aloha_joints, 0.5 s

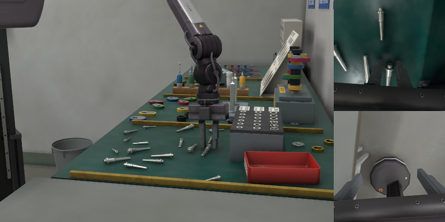R joints -8 1 -2 112 3 -104 24, 404 -215 1004, 0 0 -100, -41 -91 0, 110. L joints 62 79 -107 81 -37 4 40, 378 519 921, 13 -5 -99, 80 59 7, 25. Torso joints 946. Base. Camera 1348 -226 1311, -83 51 -23, 53 85 -1
[1.083, 1.376, -1.873, 1.412, -0.651, 0.066, 0.696, 0.22, -0.143, 0.017, -0.041, 1.954, 0.048, -1.811, 0.423, 1.00, 0.946, 0.000, 0.000, 0.000]

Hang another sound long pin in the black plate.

[1.081, 1.372, -1.872, 1.406, -0.651, 0.070, 0.696, 0.00, -0.143, 0.017, -0.041, 1.954, 0.048, -1.811, 0.424, 1.00, 0.946, 0.000, 0.000, 0.000]
